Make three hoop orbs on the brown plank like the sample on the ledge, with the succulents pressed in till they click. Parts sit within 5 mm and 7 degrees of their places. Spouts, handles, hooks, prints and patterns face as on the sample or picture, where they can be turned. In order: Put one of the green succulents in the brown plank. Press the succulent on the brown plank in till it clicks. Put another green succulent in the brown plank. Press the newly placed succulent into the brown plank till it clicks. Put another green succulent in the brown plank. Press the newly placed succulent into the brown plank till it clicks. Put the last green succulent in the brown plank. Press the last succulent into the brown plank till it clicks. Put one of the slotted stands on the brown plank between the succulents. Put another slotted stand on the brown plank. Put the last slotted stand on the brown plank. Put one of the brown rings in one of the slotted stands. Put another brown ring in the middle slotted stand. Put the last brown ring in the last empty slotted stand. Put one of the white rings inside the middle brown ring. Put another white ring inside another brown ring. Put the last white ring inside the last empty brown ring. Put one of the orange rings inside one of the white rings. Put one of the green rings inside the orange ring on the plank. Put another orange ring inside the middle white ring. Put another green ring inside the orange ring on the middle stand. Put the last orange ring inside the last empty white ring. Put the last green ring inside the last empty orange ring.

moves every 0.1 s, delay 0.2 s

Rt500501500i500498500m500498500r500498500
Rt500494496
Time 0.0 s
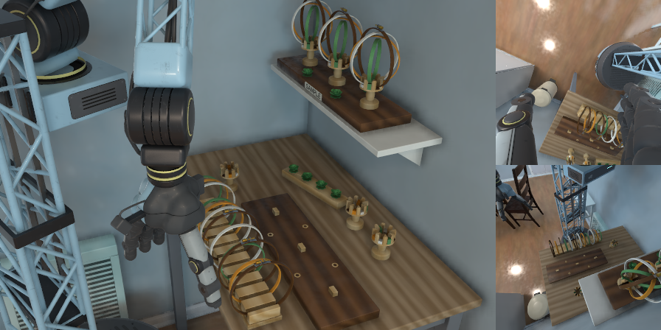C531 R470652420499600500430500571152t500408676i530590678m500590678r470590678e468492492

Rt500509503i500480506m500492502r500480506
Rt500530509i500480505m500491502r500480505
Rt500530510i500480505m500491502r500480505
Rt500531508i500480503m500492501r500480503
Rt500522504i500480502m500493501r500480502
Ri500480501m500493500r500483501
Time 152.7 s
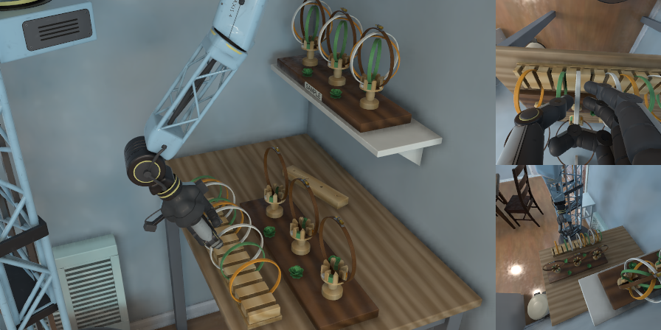C531 R478703503547586518463501593016t500479676i530518678m500518678r470475619e506544507

hold
Rt500504500m500494499
hold
Rm500494499
R500500500m500494499
Rm500494499
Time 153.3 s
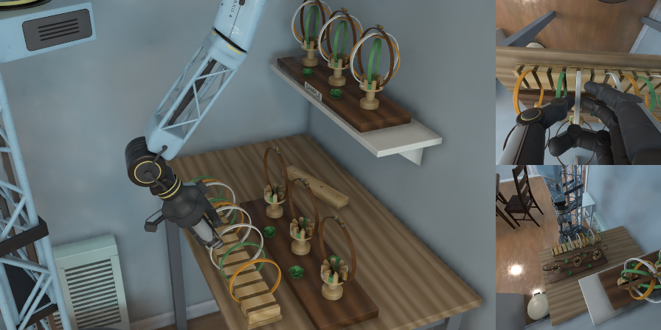C531 R478703503547587518463501593008t500482676i530518678m500514677r470475619e506545507

Rt500503499m500493498
Rm500492497
Rt500505498
Rt500506497m500492497
Rt500507497
hold
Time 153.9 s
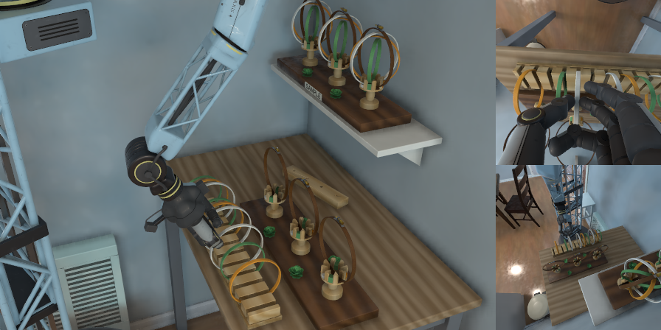C531 R478703503547587518463501593005t500482676i530518678m500511677r470475619e506545507

hold
R500495500
R500489500
R500481500
R500478500e500476498
R500480500
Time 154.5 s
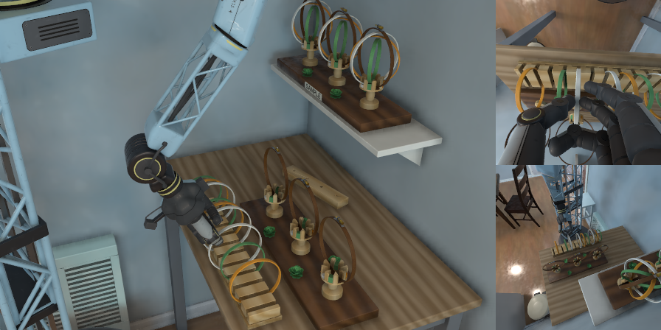C531 R479700503547587518463501593005t500483676i530518678m500511677r470475619e506543508

R500485500
R500491500
R500497501
hold
hold
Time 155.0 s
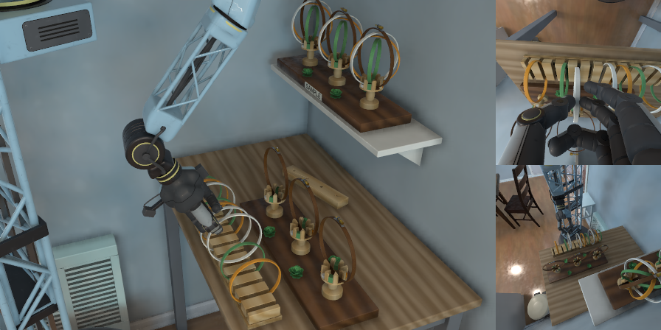C531 R479692503547587518463501593005t500483676i530518678m500511677r470475619e505534507

hold
R504497502501499499500
R510494504502498497500
R521489507503496494500
R530486510505496491500
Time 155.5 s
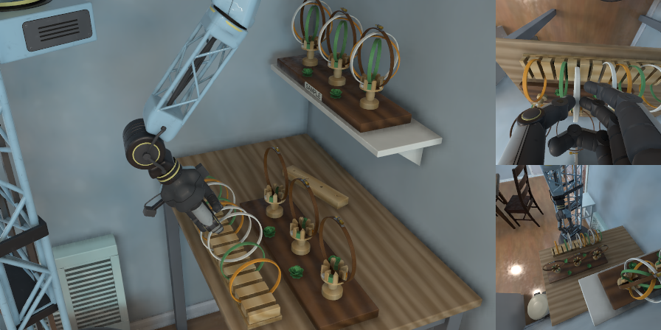C531 R480692504547586519462500593005t500483676i530518678m500511677r470475619e505534507

R537482512508496488500e497490485
R535482512510498485500e497498477
R527485510509500485500e497507477
R517491510508502487500e498515481
R511498509505502490500e499518488
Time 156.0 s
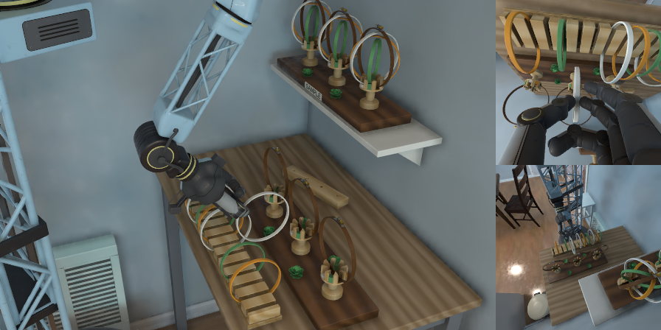C531 R495684510561573531457498590005t500483676i530518678m500511677r470475619e505530503

R508502507503502494500e499515493
R505503503501501497500
hold
hold
hold
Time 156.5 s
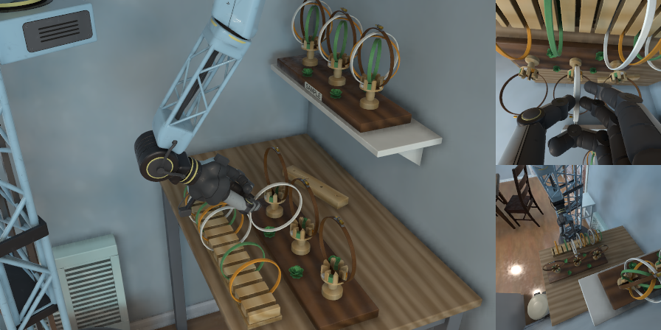C531 R500683513570563533459497591005t500483676i530518678m500511677r470475619e504535498

R503502502
R507503503
R511503505
R512503505
R513504505
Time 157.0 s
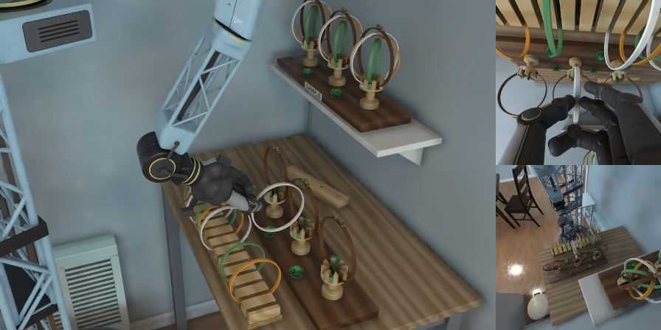C531 R502684514570563533459497591005t500483676i530518678m500511677r470475619e504536499

R512505505
R510504504
R509503504
R509502504
R509502504
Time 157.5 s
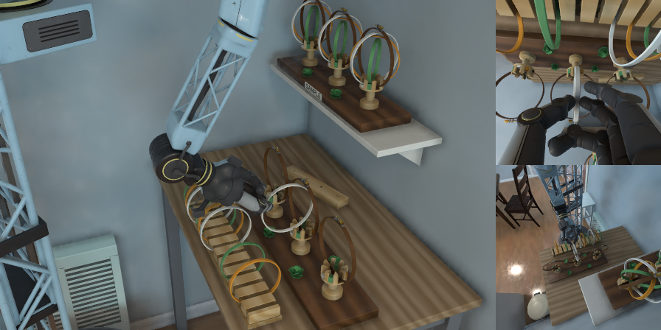C531 R508686516570563533459497591005t500483676i530518678m500511677r470475619e505535501

R509502504e500498500
R509501503
R509501503
R509502503
R509502504
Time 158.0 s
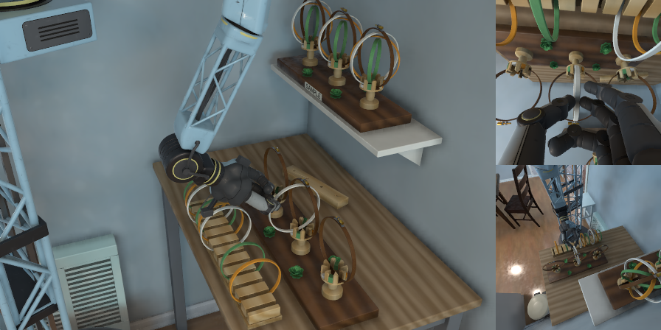C531 R513687518570563533459497591005t500483676i530518678m500511677r470475619e505535503

R509501504
R508502503
R507503503
hold
hold
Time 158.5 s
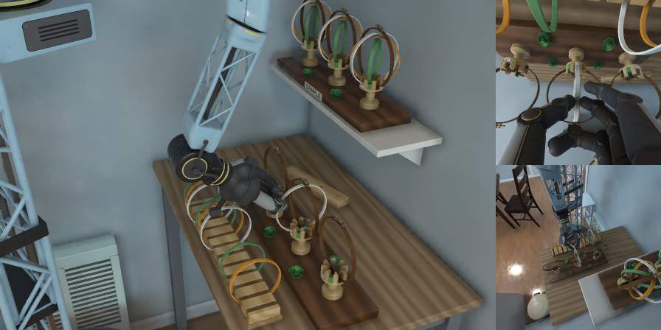C531 R517688520570563533459497591005t500483676i530518678m500511677r470475619e505534505

hold
Rt500495500m500503500
Rt500494500
Rt500495499m500503500
Rt500496500m500503500
Rt500499500m500505500
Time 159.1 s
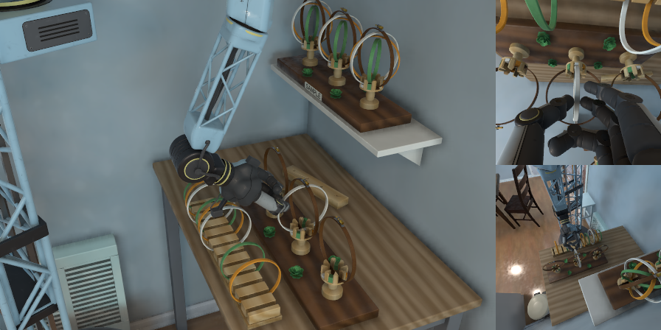C531 R518689520570563533459497591012t500479676i530518678m500514677r470475619e505534505

Rt500501501
Rm500503501
R500500500t500502500
hold
hold
R496497498
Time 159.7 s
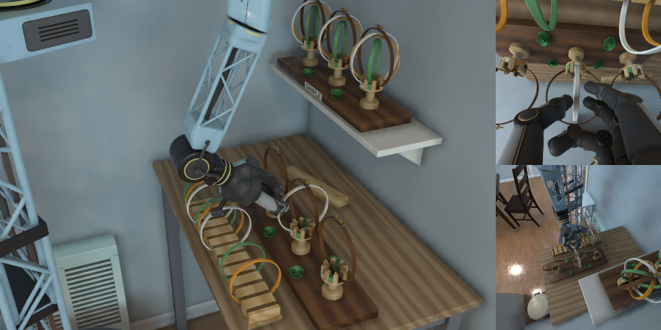C531 R518689520570563533459497591017t500479676i530518678m500519678r470475619e505534505

R490493497
R482489494500500501500
R475488493499500503500
R468491494496500508500e499483503
R462495498493499513500
R459499501492500517500
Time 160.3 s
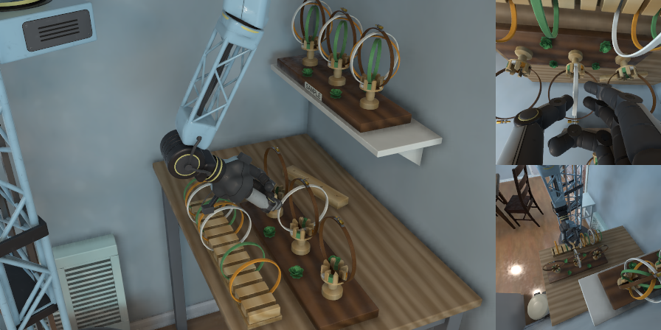C531 R511685518569565533459497591016t500479676i530518678m500519678r470475619e505532504

R459501503491500518500
R459504503490500518500
R459506503490500518500e500483535
R456511505491501518500e500494536
R454515507491502517500e500505536
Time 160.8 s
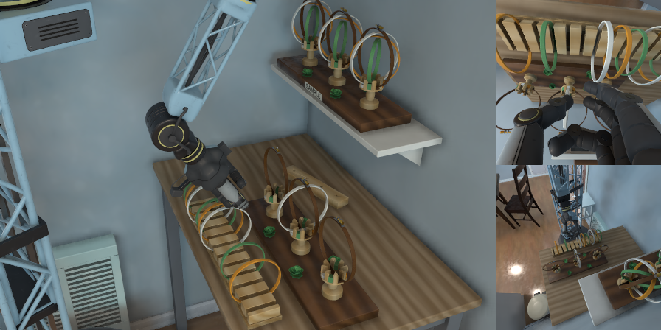C531 R491685517549584523460499591016t500479676i530518678m500519678r470475619e505522516

R457521508493502513500
R466523507496502508500
R480521505498502504500
R493515503499501502500
R500508503
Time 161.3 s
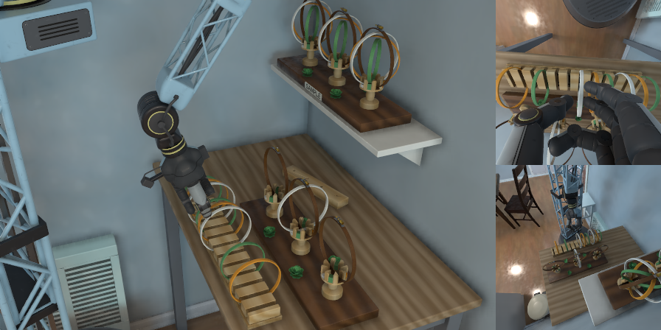C531 R470693520529595511462501592016t500479676i530518678m500519678r470475619e506527531

hold
hold
hold
R502503501
R504507501
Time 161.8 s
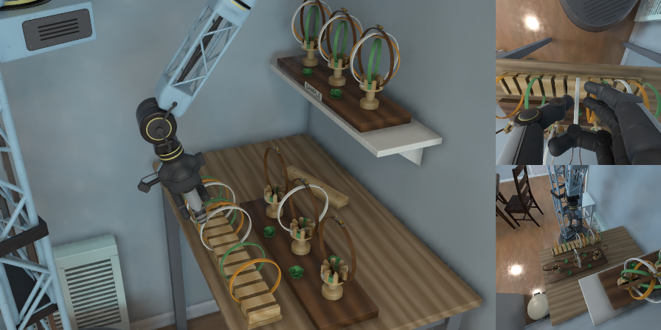C531 R468697521527596510463501593016t500479676i530518678m500519678r470475619e506531533

R506510502
R507511502
R506510503
R505508502
R503505501
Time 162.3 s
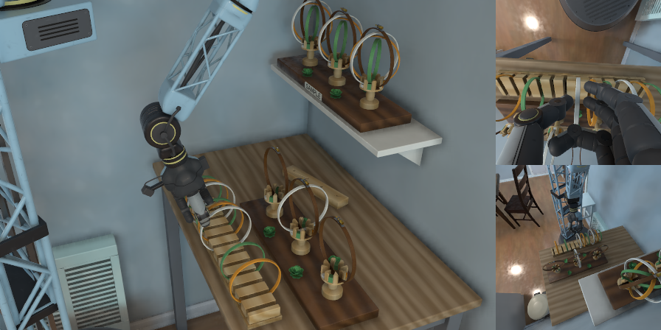C531 R470701522527596510463501593016t500479676i530518678m500519678r470475619e506533534

R501502500
hold
hold
Rt500504500m500494499
hold
Rm500494498
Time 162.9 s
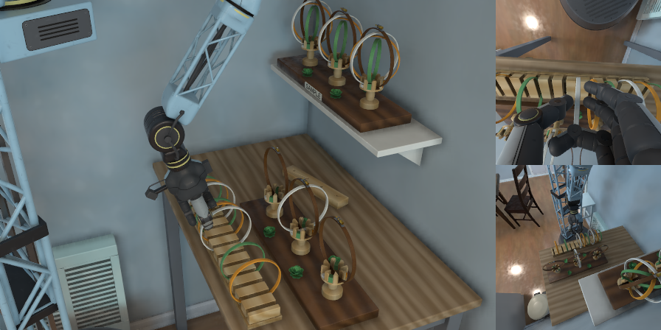C531 R472703522527596510463501593016t500479676i530518678m500519678r470475619e506535534

Rm500494498
Rm500494498
Rt500502500m500494498
Rt500504500m500494498
Rt500505499m500494498
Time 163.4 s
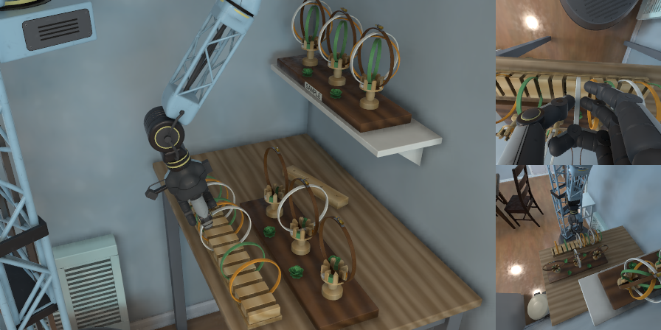C531 R472703522527596510463501593007t500482676i530518678m500512677r470475619e506535534

Rt500507499
Rt500507498
Rt500507497m500493497
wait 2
R500495500e500494496
R500489500
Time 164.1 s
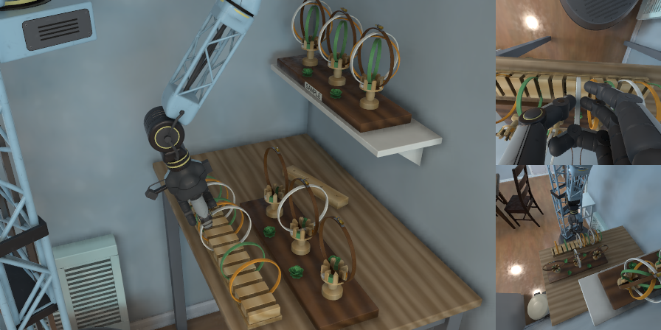C531 R472703522527596510463501593005t500484676i530518678m500513677r470475619e506535534

R500481500
R499477500
R500479500
R500485500
R500492500
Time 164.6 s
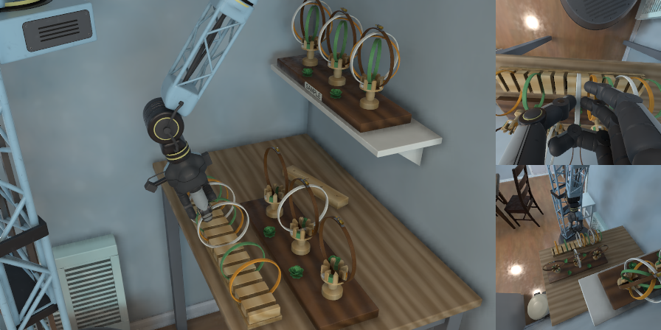C531 R472696522527596510463501593005t500484676i530518678m500513677r470475619e505528534

hold
hold
hold
R504497501501500499500
R508491503
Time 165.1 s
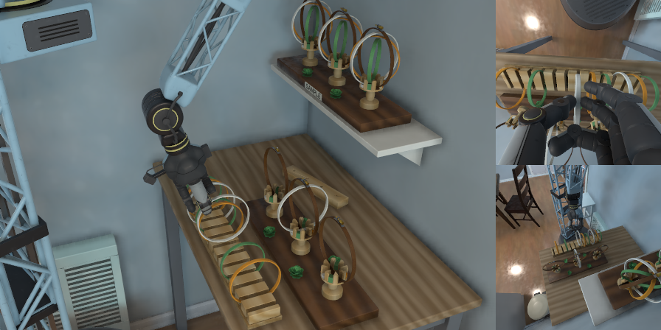C531 R472692522527596510463501593005t500484676i530518678m500513677r470475619e505524534

R516482507502500497500e497477496
R523475511503499494500e496470496
R530468515504499491500e493467497
R530465520505499490500e492466500
R523470527505499490500e493476504
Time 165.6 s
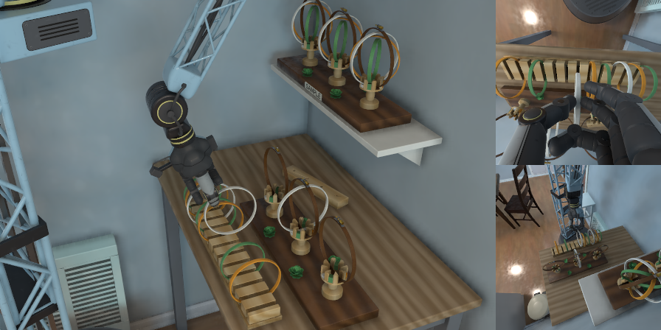C531 R478686525531594512462500593005t500485676i530518678m500513677r470475619e504516533

R514480532506499490500
R502498537506499492500
R493512539505499493500
R488521536505500492500
R490521531505500489500e509555516
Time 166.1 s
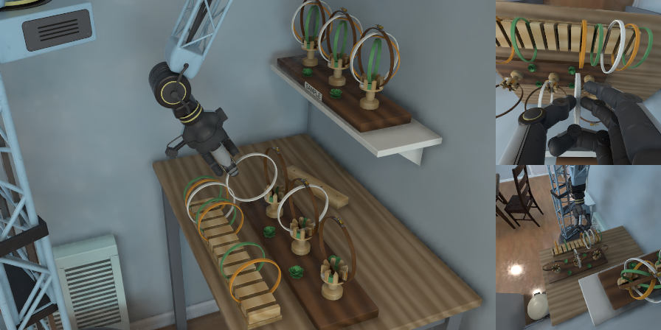C531 R488674539545587521461498592005t500484676i530518678m500513677r470475619e501508536

R496517520504500491500
R502512512503500494500
R504506505
hold
hold
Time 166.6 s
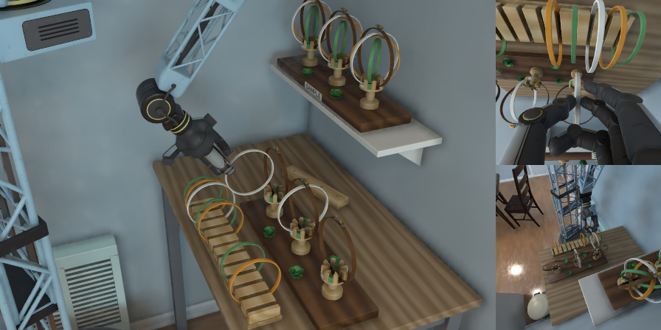C531 R485683552556579527460497592005t500485676i530518678m500513677r470475619e504528544

hold
R504502501
R507503502
R511504504
R512504504
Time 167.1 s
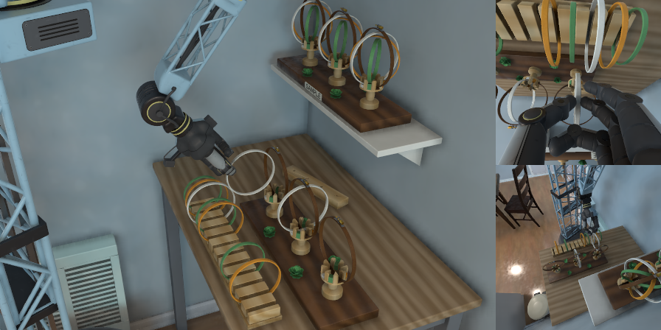C531 R486684553556578527460497592005t500485676i530518678m500513677r470475619e504529544

R512504505
R512504505e500497499
R510504505
R509503503
R509502503
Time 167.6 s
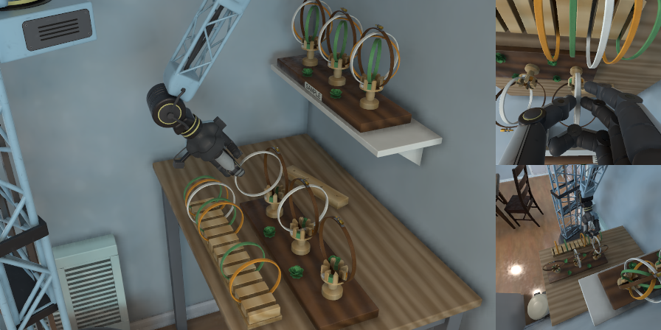C531 R492686555557578527460497592005t500485676i530518678m500513677r470475619e504528545

R509502504
R509502504
R509502504
R509502503
R509502503
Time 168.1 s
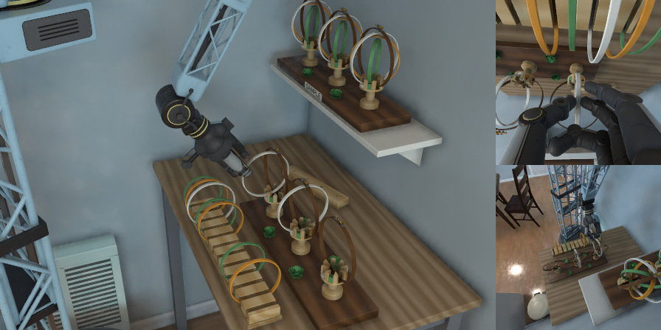C531 R496687557556578527460497592005t500485676i530518678m500513677r470475619e504527546

R509501503
R509501504
R508502504e500499499
R507503503
hold
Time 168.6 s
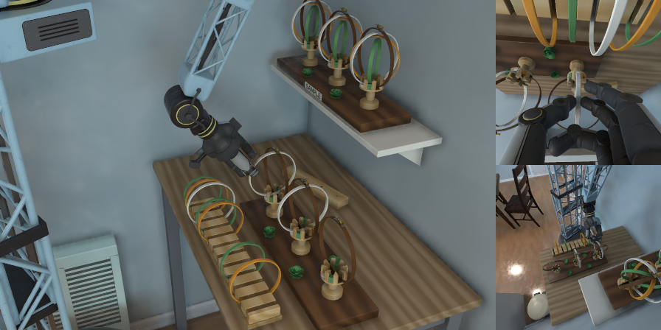C531 R501688559556578527460497592005t500485676i530518678m500513677r470475619e503526547

hold
hold
R500500500t500495500m500503500
Rt500494500
Rt500495499m500503500
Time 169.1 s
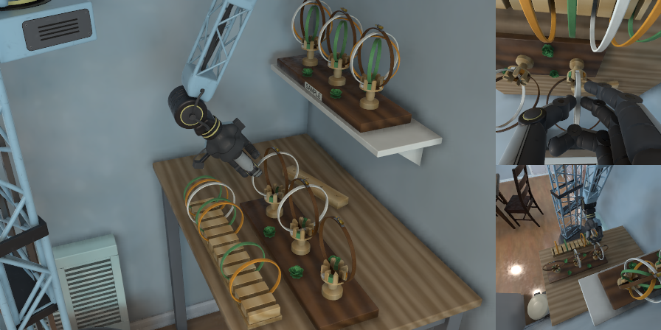C531 R503689560556578527460497592005t500485676i530518678m500513677r470475619e503526546

Rt500496500m500503500
Rt500499500m500504500
Rm500503501
hold
hold
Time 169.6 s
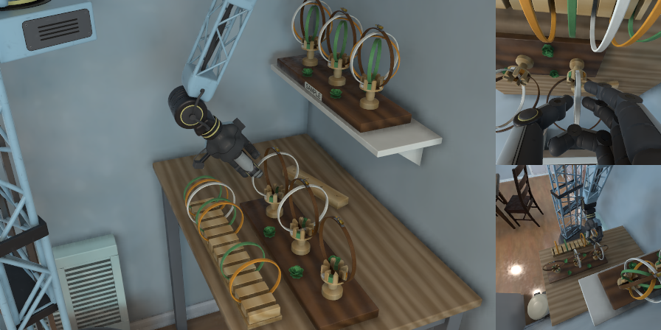C531 R503689560556578527460497592015t500479675i530518678m500517677r470475619e503526546

hold
R496496498
R491493496
R484488494499500500500
R477485492499500501500
R466487491497500505500e498490500
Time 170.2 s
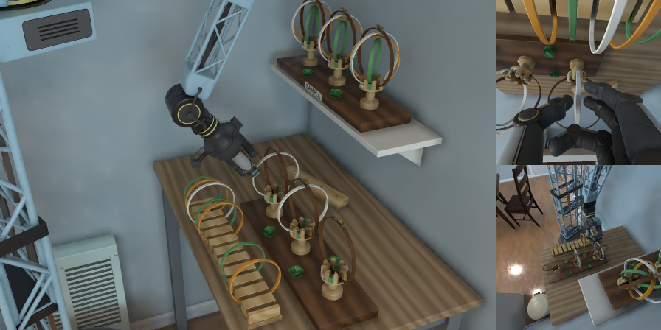C531 R500687558556578527460497592017t500479676i530518678m500519678r470475619e503525546

R455493490495500509500
R448500491494501511500
R446505492494501512500e497505516
R447512492493501512500e499512514
R450518490493501511500
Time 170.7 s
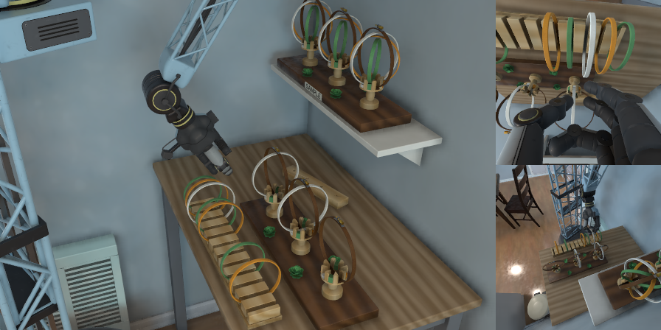C531 R480683554547586521461499592017t500479676i530518678m500519678r470475619e502522549

R457522491495501508500
R468522494498501504500
R482518497
R494514499500500501500
hold
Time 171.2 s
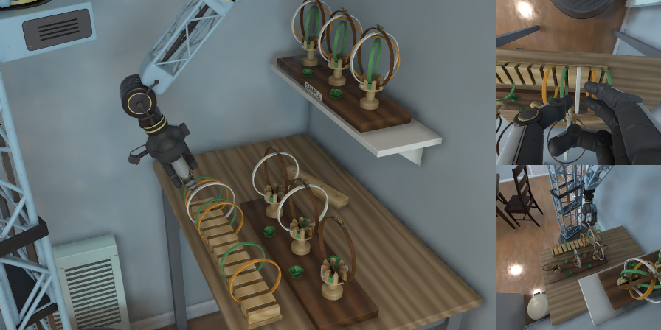C531 R458693549535593513463501593017t500479676i530518678m500519678r470475619e502534556

R500503501
hold
hold
hold
R503503500e501500498
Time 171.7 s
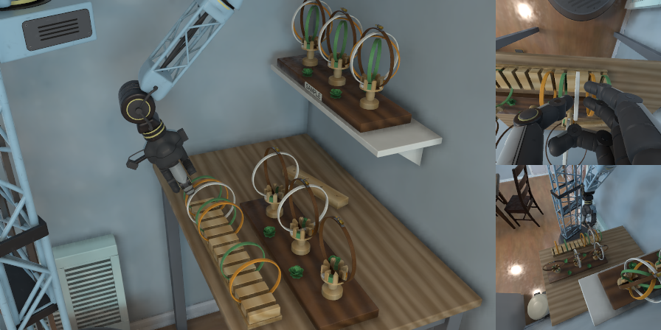C531 R458695549535593513462501593017t500479676i530518678m500519678r470475619e502539556

R505506501e502503497
R507510502e501506499
R507511502499501500500e499507501
R507511502
R505508502
R503504501
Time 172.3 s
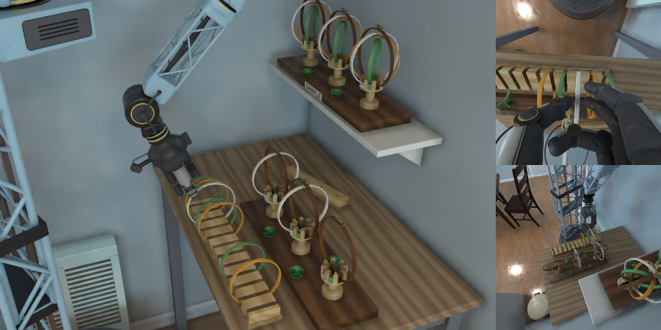C531 R460699550535593513463501593017t500479676i530518678m500519678r470475619e502540556

hold
hold
hold
Rt500504501m500494499
hold
Rt500504500m500494499
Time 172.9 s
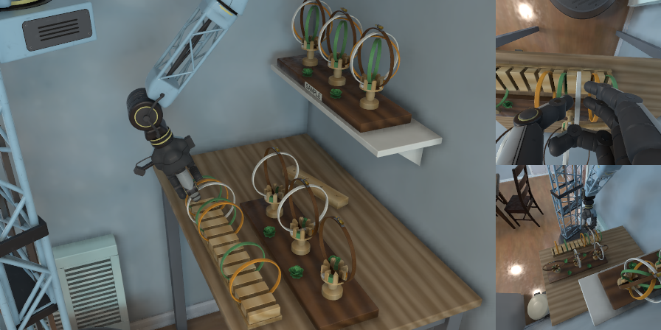C531 R462701550535593512463501593017t500479676i530518678m500519678r470475619e502541556

Rm500494499
Rm500494499
Rt500502499m500493498
Rt500503499m500492497
Rt500504499
